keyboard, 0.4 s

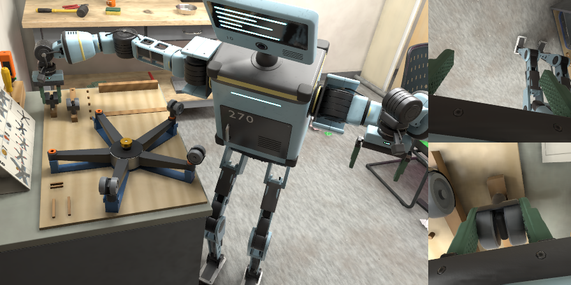R -588 852 1404, 1 100 -5, -95 -1 -32, 48. L 510 655 844, 0 100 0, -93 0 37, 110. Base. Camera 930, 5 58 81, 100 -9 0

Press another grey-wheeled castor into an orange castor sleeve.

R> d10 r62 s35 q8 x10
